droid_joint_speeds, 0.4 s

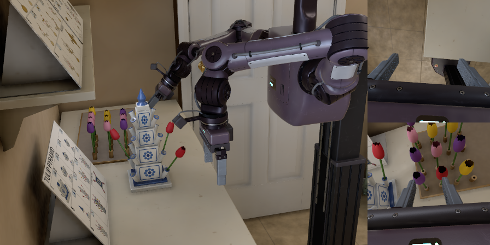R joints 117 93 -124 121 -45 -24 -61, 521 -393 202, 68 -4 -73, -17 -98 -9, 47. L joints -25 130 29 109 -74 33 133, 445 334 298, 0 0 -100, 0 -100 0, 110. Torso joints 770. Base. Camera 703 1285 852, -18 -90 -40, -98 21 -5

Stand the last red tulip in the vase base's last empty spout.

[-0.12, 0.14, -0.03, -0.13, 0.34, 0.06, -0.63, 0.57, 0.00, 0.00, 0.00, 0.00, 0.00, 0.00, 0.00, 0.00, 0.000, 0.000, 0.000, 0.000]
